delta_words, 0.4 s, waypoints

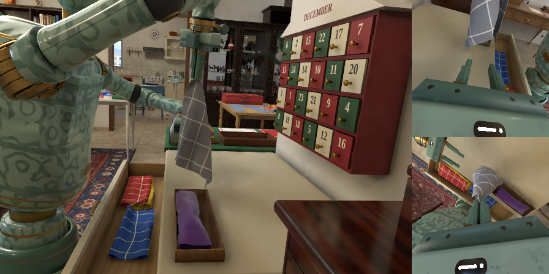R -28 9 881, -7 98 17, 81 16 -57, 4. L -48 251 1057, 10 42 -90, -99 1 -11, 38. Base. Camera 1118, 1 21 98, 100 -6 0

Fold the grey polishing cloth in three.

R right 0 tipaway 5 cw 10 tipleft 3 open 2 L right 0 tipaway 0 B500499500
